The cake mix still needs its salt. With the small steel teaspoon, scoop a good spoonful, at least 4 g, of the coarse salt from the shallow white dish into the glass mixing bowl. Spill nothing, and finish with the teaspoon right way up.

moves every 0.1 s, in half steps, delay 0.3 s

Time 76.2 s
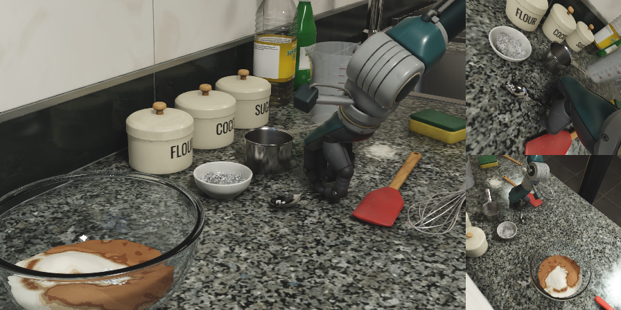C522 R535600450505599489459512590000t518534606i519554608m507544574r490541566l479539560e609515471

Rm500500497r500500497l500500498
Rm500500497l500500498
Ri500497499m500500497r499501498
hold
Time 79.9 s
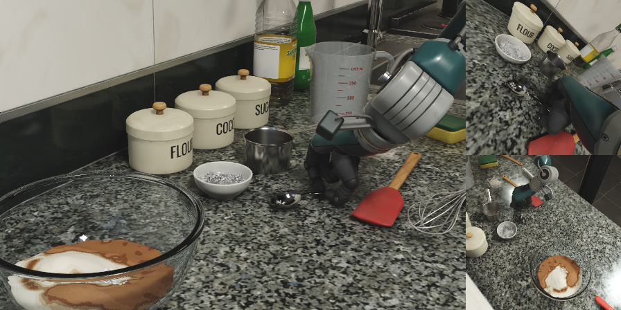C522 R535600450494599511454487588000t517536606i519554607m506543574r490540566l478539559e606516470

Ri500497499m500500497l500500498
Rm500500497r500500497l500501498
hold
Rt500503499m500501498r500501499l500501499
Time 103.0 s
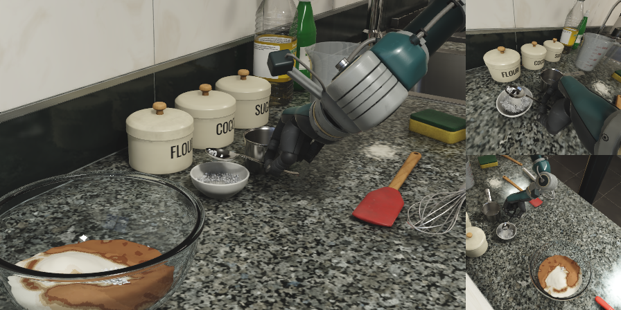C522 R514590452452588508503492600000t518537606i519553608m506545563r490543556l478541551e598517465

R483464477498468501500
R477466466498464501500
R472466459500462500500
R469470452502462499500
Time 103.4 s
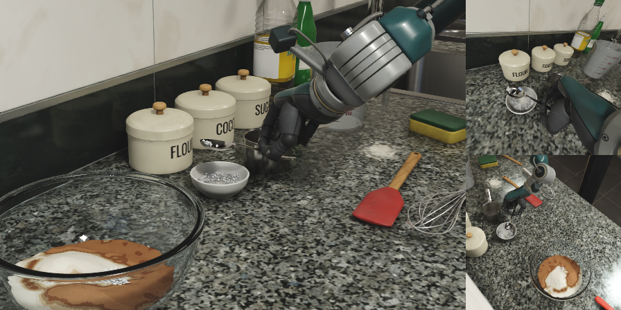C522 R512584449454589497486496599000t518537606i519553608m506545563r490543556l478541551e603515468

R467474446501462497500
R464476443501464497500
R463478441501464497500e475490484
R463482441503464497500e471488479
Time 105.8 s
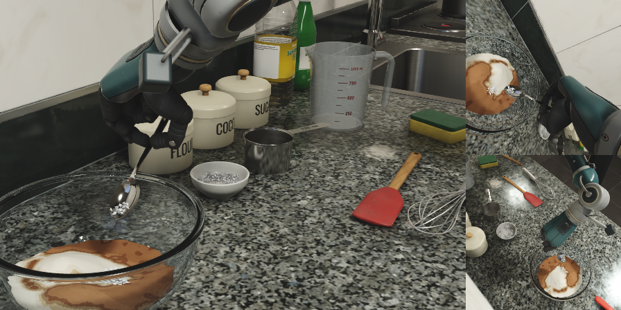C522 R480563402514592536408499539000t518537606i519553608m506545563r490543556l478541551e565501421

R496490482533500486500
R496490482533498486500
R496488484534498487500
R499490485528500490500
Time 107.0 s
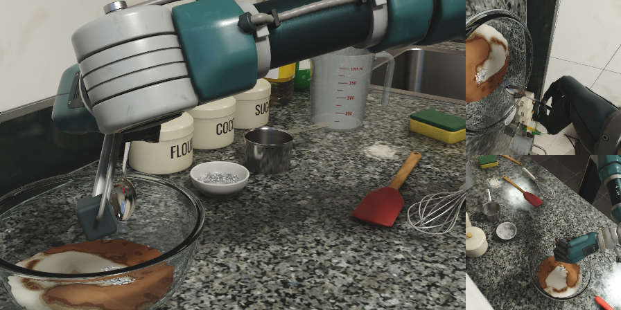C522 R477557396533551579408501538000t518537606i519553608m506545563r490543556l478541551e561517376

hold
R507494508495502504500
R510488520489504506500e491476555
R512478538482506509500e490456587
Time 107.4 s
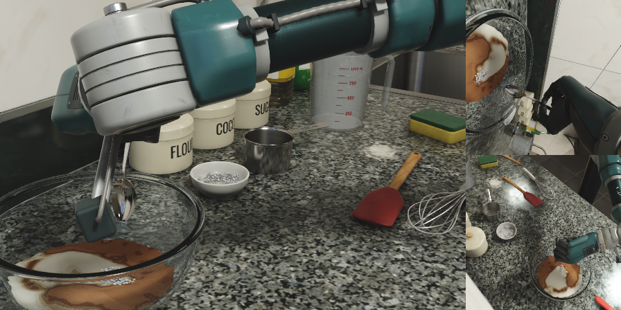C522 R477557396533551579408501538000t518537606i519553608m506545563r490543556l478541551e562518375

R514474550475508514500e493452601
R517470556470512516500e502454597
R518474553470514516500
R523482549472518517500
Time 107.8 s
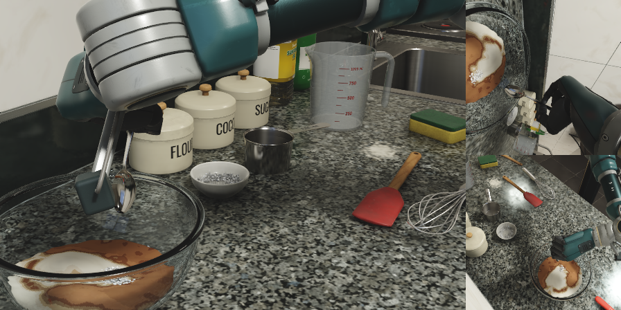C522 R477555400533558574409500541000t518537606i519553608m506545563r490543556l478541551e560511387

R528494547477522517500
R534504545478524517500
R537510542480526516500
R538510539483528517500
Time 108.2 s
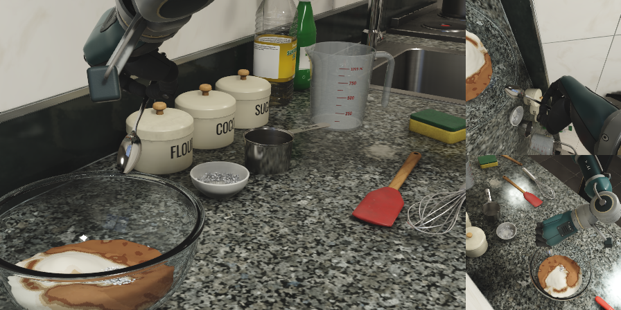C522 R480551412531577556414498550000t518537606i519553608m506545563r490543556l478541551e561502409

R540512538483528517500
R541514540482528515500
R541516540484530514500
R544520539487532511500e523510545
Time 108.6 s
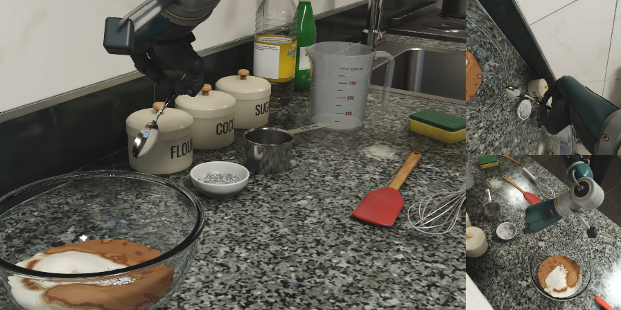C522 R487553421529588538425496566000t518537606i519553608m506545563r490543556l478541551e566502425

R546526538492532507500e520508535
R549530539497534503500
R553534538500536500500
R553536540500538500500
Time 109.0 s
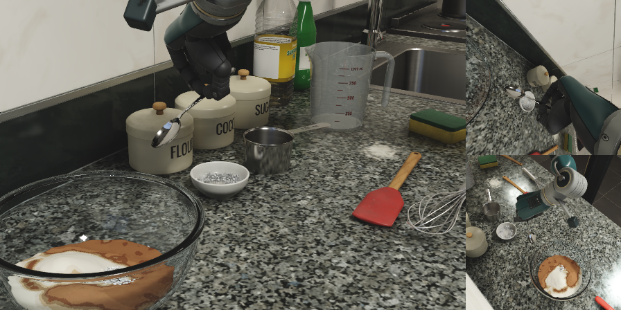C522 R496558429525594521443497582000t518537606i519553608m506545563r490543556l478541551e572503437

R553536540500538500500
R551538539500534500500
R546538536500530500500
R535540532499522503500
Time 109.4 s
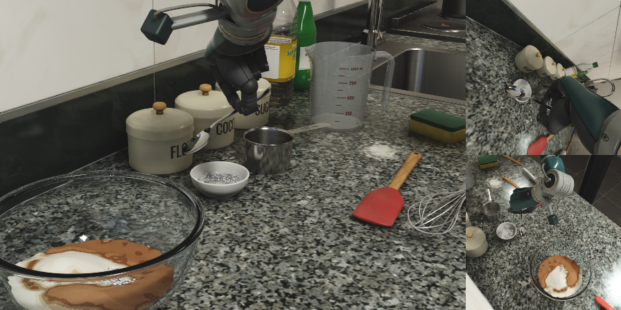C522 R506565438528595512467497594000t518537606i519553608m506545563r490543556l478541551e576507444

R527540526499514503500
R516532520499506503500e510508509
R508520510
R503508503501500502500
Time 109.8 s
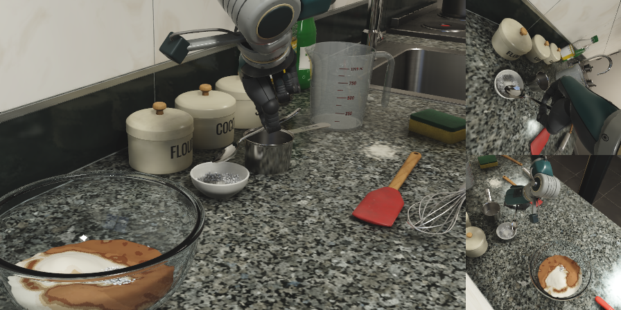C522 R516574446529595505489498599000t518537606i519553608m506545563r490543556l478541551e580511450

hold
R504498499
hold
hold
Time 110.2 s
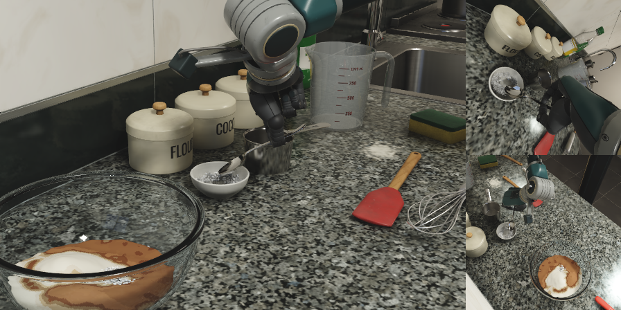C522 R517580449528596504492498600000t518537606i519553608m506545563r490543556l478541551e582513451

R500496500502498493500
R498496501503496484500
R494496500504492475500
R492496501503490469500
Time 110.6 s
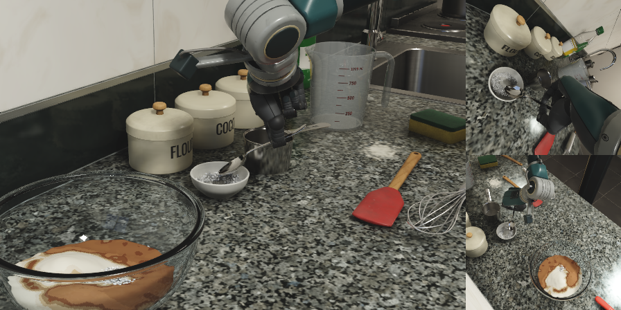C522 R517580449529596505491498600000t518537606i519553608m506545563r490543556l478541551e582513451

R494502502503492473500t500505498i501495498
R498508501504494482500
R496512501
R491514499500500504500
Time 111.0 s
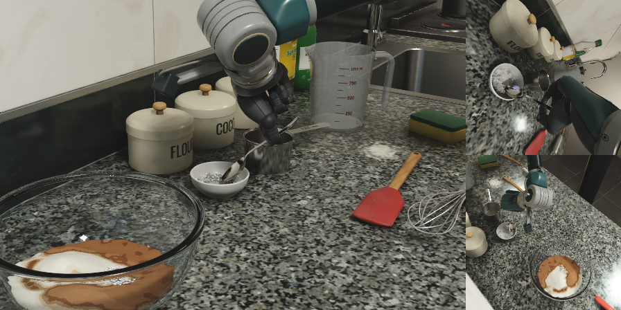C522 R516579450546588508485498599000t518537606i519553608m506545563r490543556l478541551e576513445

R487514499497500516500
R485514499498500522500
R491514503497500527500
R496512506496500529500
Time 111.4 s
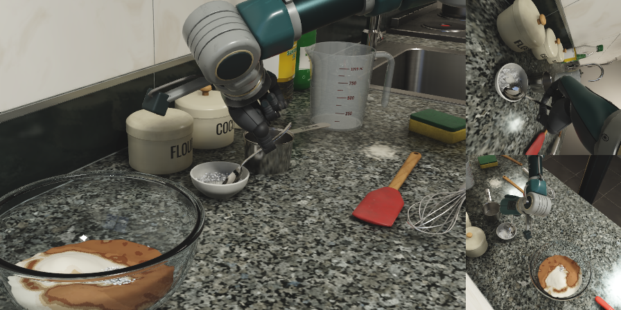C522 R514582450549587510484498599000t518537606i519553608m506545563r490543556l478541551e573516440

R500512506495500527500e528498534
R504514505495500527500e528498534
R506514504496500529500e533498537
R505512502496500529500e535502536
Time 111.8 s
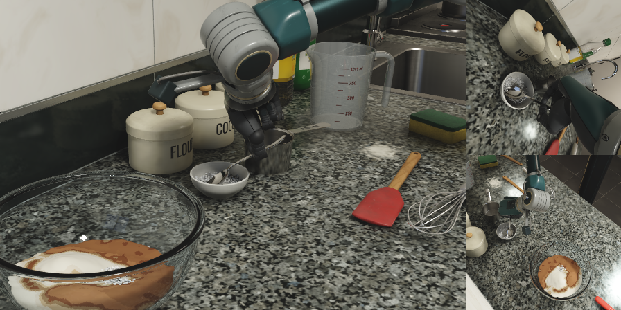C522 R511586451531595508484497599000t518537606i519553608m506545563r490543556l478541551e577516445

R507512502494500530500e537502535
R509514501495500532500e533504532
R509514501496500534500
R511514500496500534500t500504498i500497498
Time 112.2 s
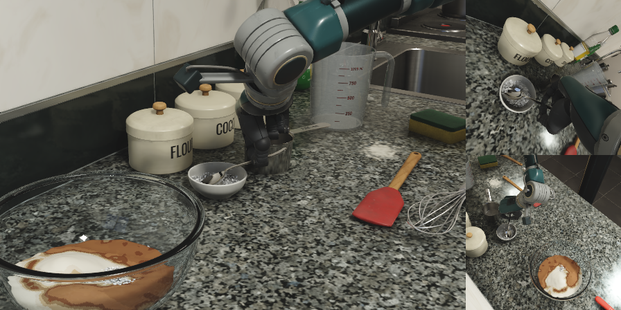C522 R511589452509599505485497599000t517537606i519553608m506545563r490543556l478541551e584515453

R512508498494500534500m500500501r500500501l500500501
R514504497492500537500t501503498i501497498m500499502
R516500498495500538500
R518496497494502536500m500500502r500499502l501499501
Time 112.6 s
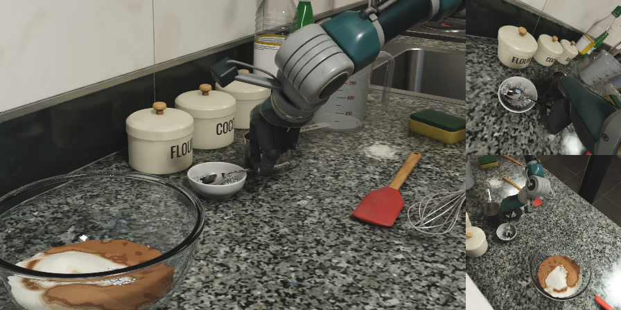C522 R511593453484599501485496599000t517537606i519553608m506545563r490543556l478541551e592516461

R516494498496502529500
R510492498497500520500
R506494498498500511500
hold
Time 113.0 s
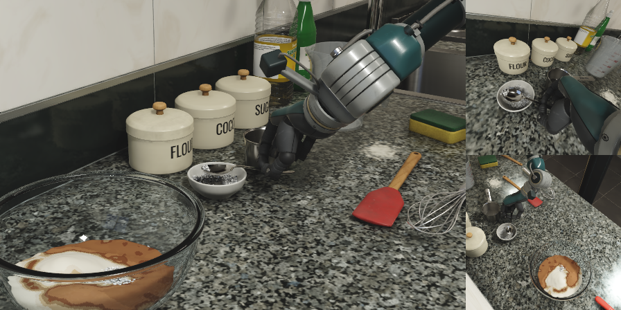C522 R513592452458591498487497599000t517537606i519553608m506544565r490542558l478541553e601517467

hold
hold
hold
hold
R502498499
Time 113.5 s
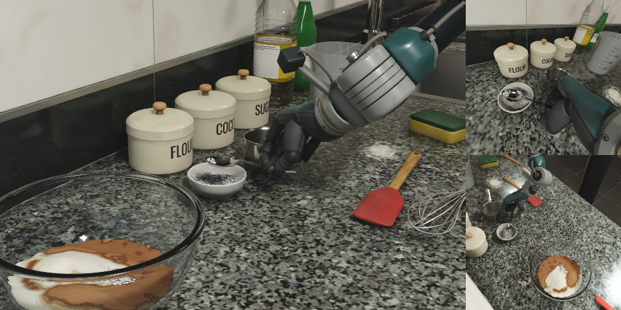C522 R513591452451587497488497599000t517537606i519553608m506545566r490542559l478540553e604518469

hold
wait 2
R501496497498498501500
R499492498498496501500
R497484497497492503500
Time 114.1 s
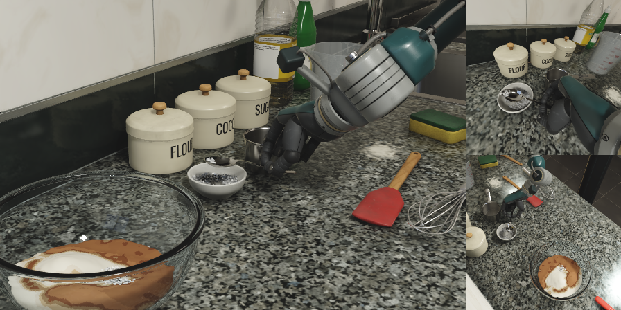C522 R513592453451587497488497599000t517537606i519553608m506545566r490542559l478540553e604518469

R495476491495486504500
R488468485495480504500
R483464478495474504500
R476462470497470503500
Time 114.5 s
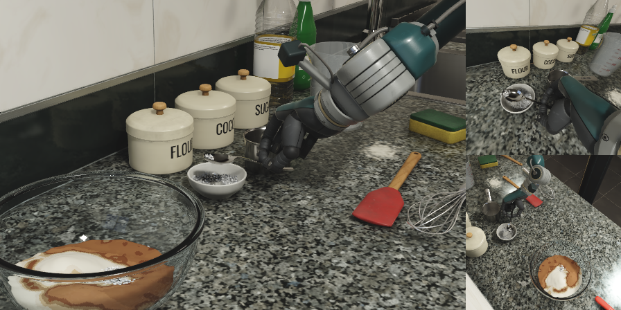C522 R512589452451587493483498599000t517537606i519553608m506545566r490542559l478540553e606517469

R470462460499466503500
R467464451500466500500
R464466445502468499500
R462470439503468497500
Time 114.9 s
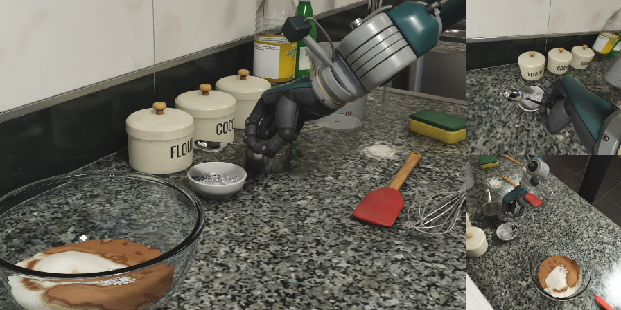C522 R507582446451585480463501593000t517537606i519553608m506545566r490542559l478540553e609516471

R462474437507468495500
R459476436509468495500e455488476
R459480436509468495500e451486471
R458482434512468491500
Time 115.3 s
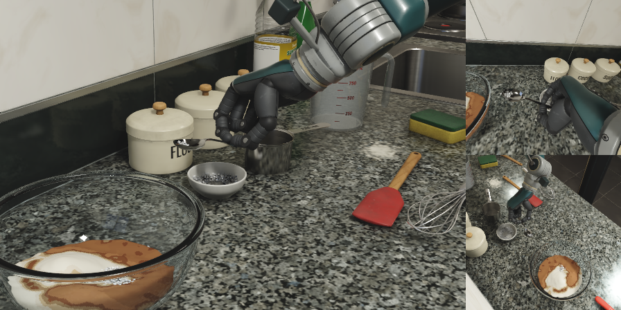C522 R499575434460587471441500581000t517537606i519553608m506545566r490542559l478540553e605515469

R461486436514470491500
R465486440518474491500
R470486449520478490500
R476484458524484489500
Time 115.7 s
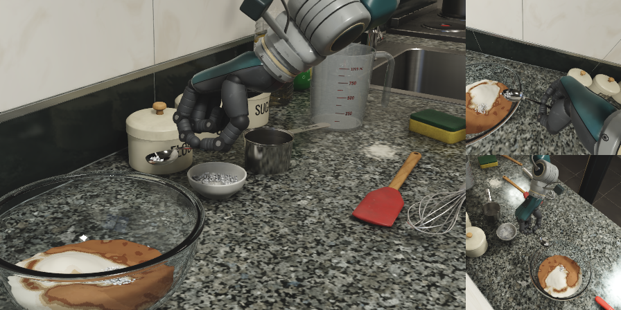C522 R490572420473591470423498564000t517537606i519553608m506545566r490542559l478540553e594513462

R481484467527488488500
R486484473531492486500e457476448
R490484478534496487500
R490484480534498487500
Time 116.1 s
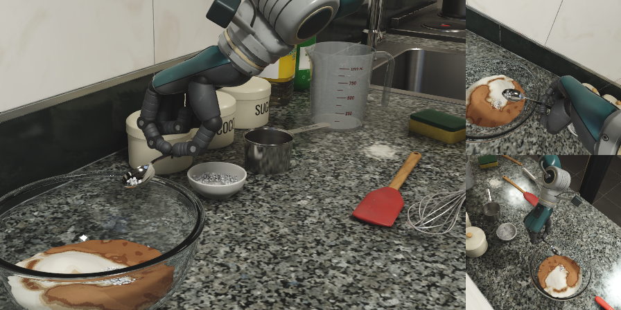C522 R483569410485597482414496551000t517537606i519553608m506545566r490542559l478540553e583510453

R493486481534498487500
R495486481534498487500
R496486482536500487500
R496486482536500487500
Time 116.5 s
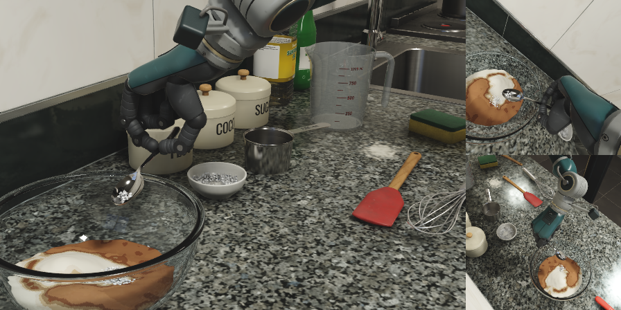C522 R481566406497600509412493546000t517537606i519553608m506545566r490542559l478540553e572505438

R495486481534500487500
R495488481534500487500
R496488482536500487500
R496488482536500487500
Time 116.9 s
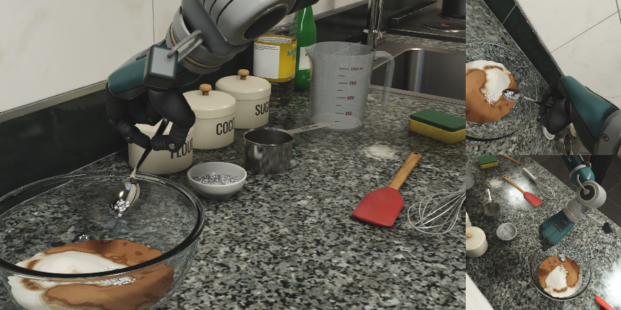C522 R480564403506595531411491544000t517537606i519553608m506545566r490542559l478540553e567503428

R497488482534500487500e483504421
R497490482534500487500
R496488482534500489500
R497492482534500487500
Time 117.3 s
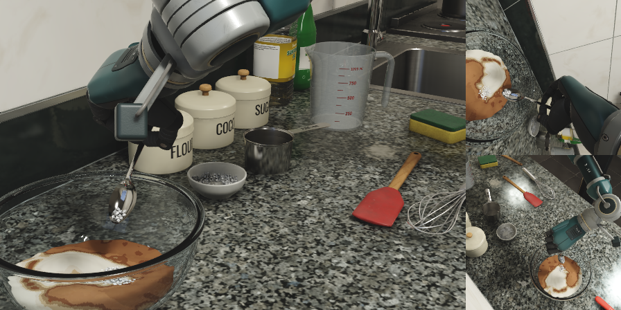C522 R479561401515583554410489542000t517537606i519553608m506545566r490542559l478540553e562504412

R498490484532498488500
R499490485527498492500
R500492489523500493500t502504498m500499501l500500501
R502494493515500494500
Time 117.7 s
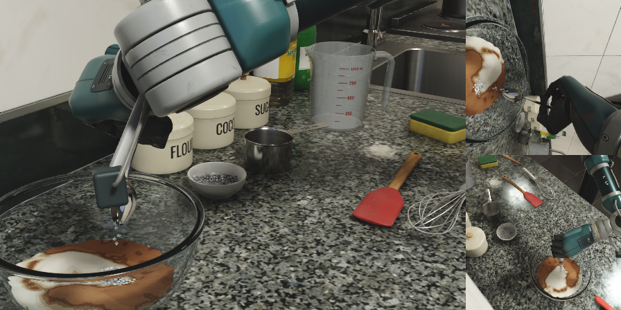C522 R478559398523565573409488539000t517537606i519553608m506545566r490542559l478540553e560507396

R502496495509500497500
R504496499
R506498498502500499500
hold
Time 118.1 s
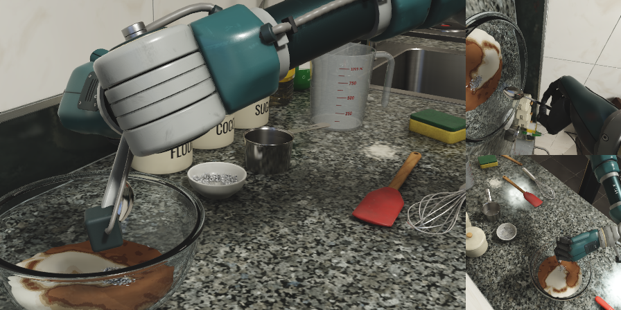C522 R477557396526552581408488537000t518537606i519553608m506544566r490542559l478540554e560512385

hold
Rm500501499r500501499l501501499
Rt501506497i500495497m500501498r500501498
R506500500
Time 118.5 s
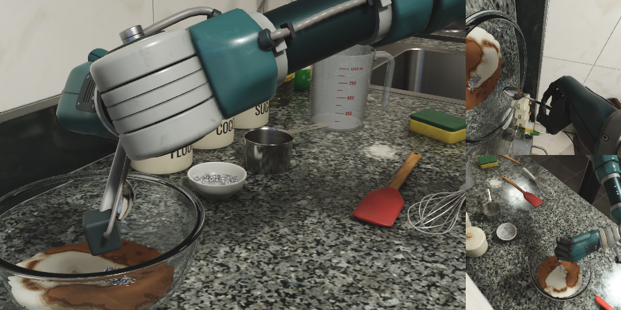C522 R477557396526551582408488537000t518537606i519553608m506544566r490542559l478540554e560514383

Rm500500498r500501498l500500498
hold
hold
R507494506496500501500
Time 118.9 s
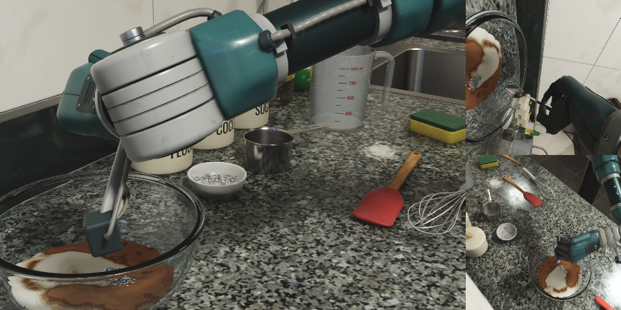C522 R477557396526551582408488537000t518537606i519553608m506545565r490543558l479541553e560514383

R506488517488500502500
R507480536477502502500e495474560
R507476547471504502500e500472575
R509472552467506504500
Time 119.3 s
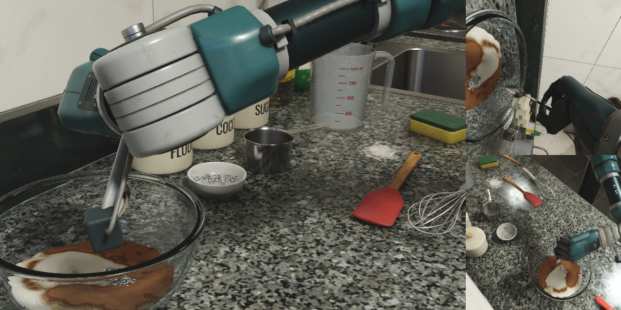C522 R477557397526553581408488537000t518537606i519553608m507544564r490543557l478541551e560513384

R511472552465506504500
R514480548467510508500
R519488546472516510500
R529500543477522513500
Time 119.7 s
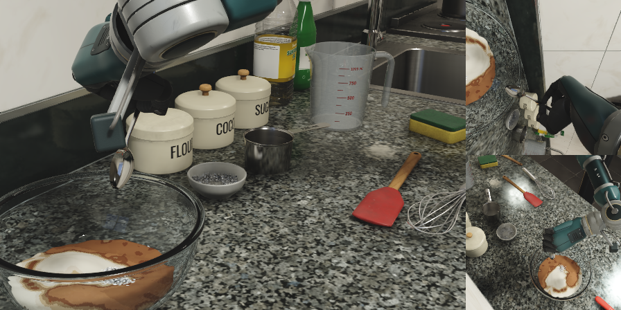C522 R478552407527570566409495542000t518537606i519553608m506544563r490543557l478541551e560505401

R534506539480526514500
R536508538482528515500
R537510537484528514500e518502549
R537512537482528515500e521500550
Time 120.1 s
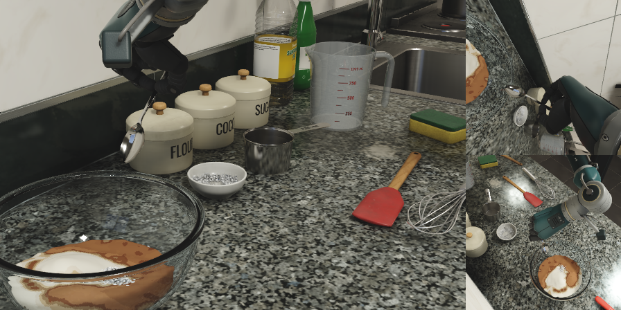C522 R482552416527584547416497554000t518537606i519553608m506544563r490543557l478541551e564501417

R537512537482528515500
R538514539485530512500
R540518538489532511500
R542522538492532507500
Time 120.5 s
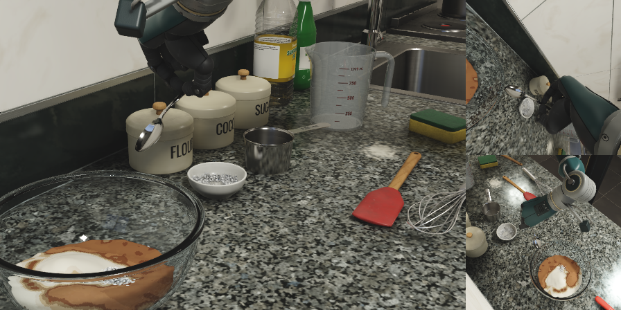C522 R489555424525592530430496571000t518537606i519553608m506544563r490543557l478541551e568501430

R544528539495534504500
R544530539498536501500
R544530539500536500500
R546532538502536499500
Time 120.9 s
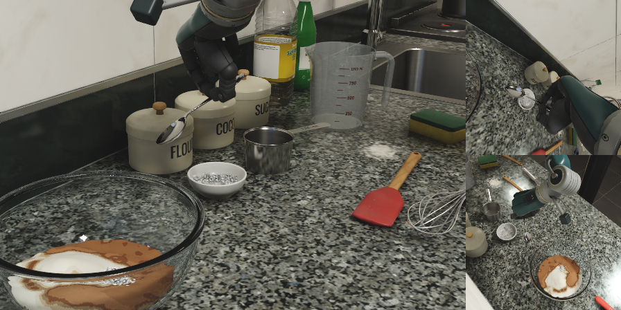C522 R498560433523596516449498586000t518537606i519553608m506544563r490543557l478541551e574504440

R547532540502536499500e513512517
R545534541500534500500
R539534537498530501500
R532538533499522503500
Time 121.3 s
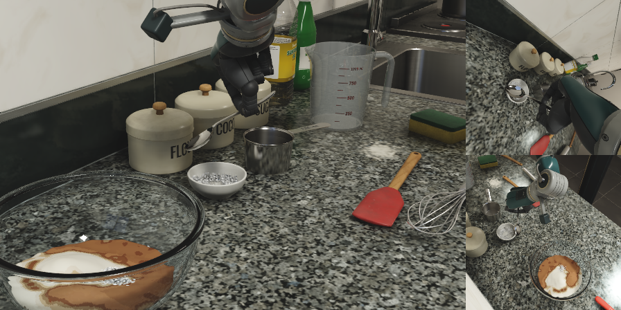C522 R507567441526596510475497597000t518537606i519553608m506544563r490543557l478541551e577508445

R523538528501514504500
R515532518501506504500
R508520510
R506508504
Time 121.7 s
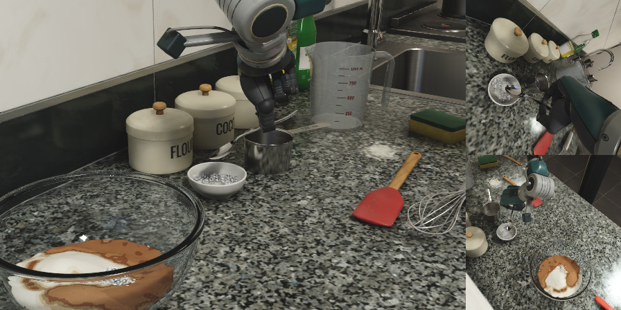C522 R515575449526596504495498600000t518537606i519553608m506544563r490543557l478541551e580511450

hold
Rt499505498i501494497m500501499r500500499l500501500
hold
R501498497
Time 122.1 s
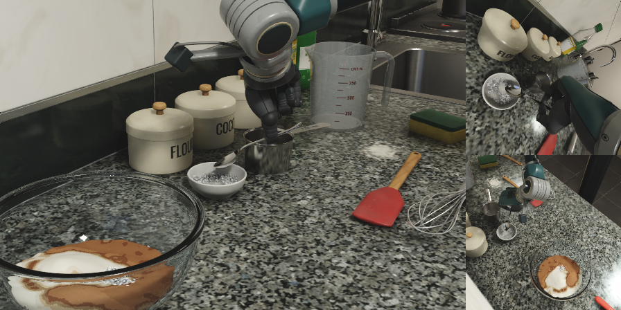C522 R516580452525597504496497600000t518537606i519553608m506544563r490543557l478541551e582513451

hold
R501498497499500498500
R501496497501500491500
R501494497501498480500
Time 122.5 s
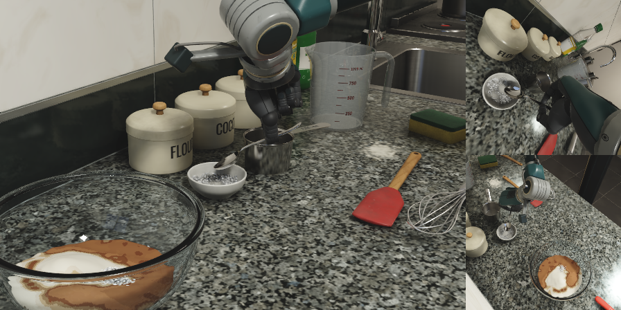C522 R516580452525597504496497600000t518537607i519553609m507545563r490543556l478542551e582513451

R499492498501498470500
R499492496500498466500
R499492496500498466500
R501496497501498470500
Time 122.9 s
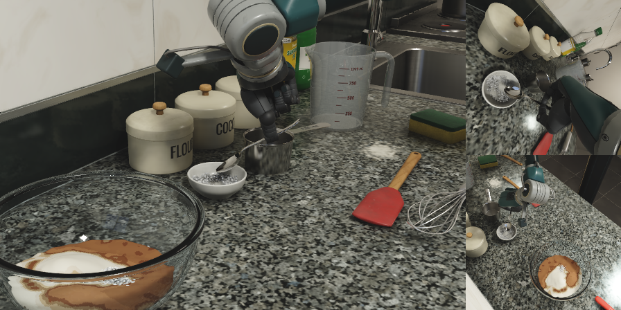C522 R516579451536593504495498600000t518537607i519553609m507545563r490543556l478542551e579513448

R503504497502500478500
R501510497501500491500
R497514499500500504500
R491516499499500515500
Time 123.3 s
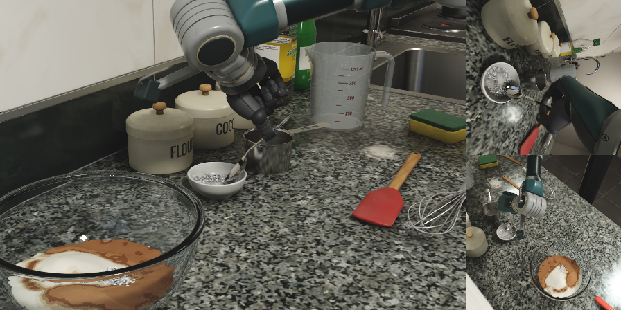C522 R516578451557582504494499600000t518537607i519553609m507545563r490543556l478542551e571515437

R484514497500498523500e503494507
R482512496501498525500e503496509
R482508498501500525500e507500512
R487512500499502526500
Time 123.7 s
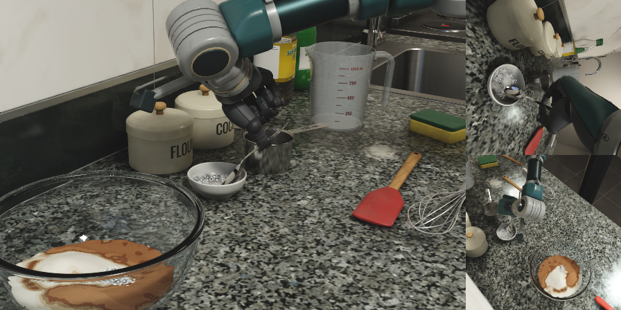C522 R514582451553585504494499600000t518537607i519553609m507545563r490543556l478542551e570518435

R497514499500500528500
R506516498499500530500
R508514499499500532500
R508514499499500530500
